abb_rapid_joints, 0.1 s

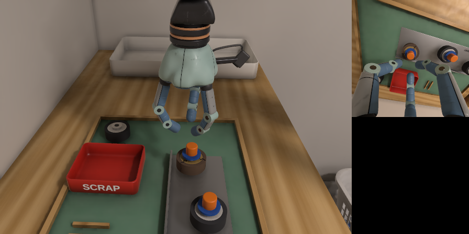R joints -8 15 102 -2 54 -76, 450 62 132, -1 0 -100, 9 100 0, 30, tips 0 -28 146, 18 10 145, -18 10 145. Torso joints 211. Base. Camera 389 488 422, 16 -83 -54, -98 -19 1
MoveAbsJ [-7.7,14.7,101.6,-1.6,54.0,-76.3], vmax, fine, tool0;
g_MoveTo 29.9;
Set_thumb [0.0,-28.3,145.5];
Set_index [17.6,10.2,144.8];
Set_middle [-17.6,10.2,144.8];
Set_torso [210.5];
Set_base [0.0,0.0,0.0];

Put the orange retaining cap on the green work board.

MoveAbsJ [-7.7,14.7,102.0,-1.6,53.6,-76.3], vmax, fine, tool0;
g_MoveTo 12.0;
Set_thumb [0.0,-14.3,141.5];
Set_index [4.6,2.2,138.8];
Set_middle [-4.6,2.2,138.8];
